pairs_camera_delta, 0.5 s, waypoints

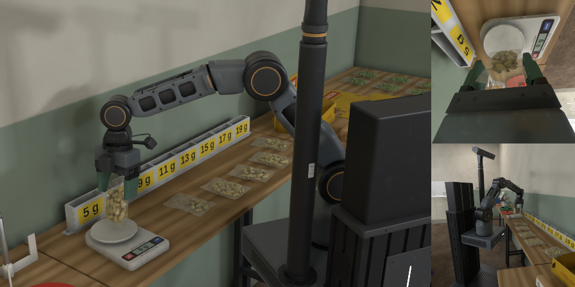R -232 107 1342, -5 95 31, 85 21 -48, 68. Base. Camera 758, 0 -92 -39

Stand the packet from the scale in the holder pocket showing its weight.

position x=+7 y=-34 z=+3 rotation rx=+15.0 ry=-10.1 rz=-11.6 grip=-1 | base forward=+0 left=+0 turn_left=+0.0
